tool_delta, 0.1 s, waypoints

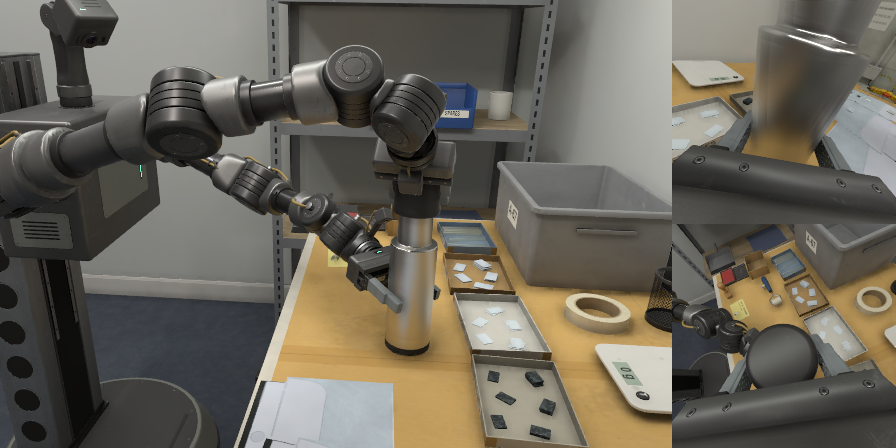R 135 253 820, 21 71 68, 96 0 -30, 71. L 137 427 798, 56 21 -80, -82 0 -57, 74. Camera 1275, 1 35 94, 100 -2 0

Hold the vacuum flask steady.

R494500506499500501486 L500500500500499500483
